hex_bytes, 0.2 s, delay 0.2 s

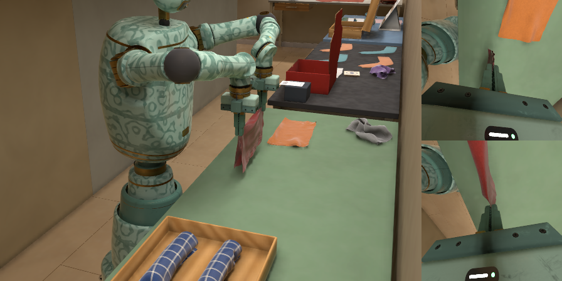R 89 544 1416, 0 100 0, 94 0 -34, 2. L 185 546 1666, 0 100 0, 93 0 -36, 3. Base. Camera 1512, 0 38 93, 100 0 0

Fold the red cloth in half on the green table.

8067B8823800800800FB18077B2825800800800FCF800800800
